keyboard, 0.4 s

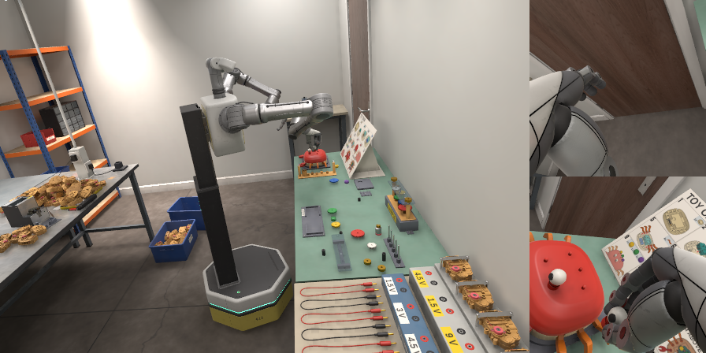R 205 668 1937, 4 100 4, 80 -6 60, 7, tips 16 36 134, 25 61 135, 6 58 135, -11 47 60. L 89 634 2336, 0 100 0, -90 0 -44, 104, tips 6 38 115, 25 -142 112, 7 -143 113, -11 -143 109. Base. Camera 807, -6 38 92, 99 15 0

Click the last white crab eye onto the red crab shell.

R> a14 r2 w99 q1 x7 thumb -1 0 -1
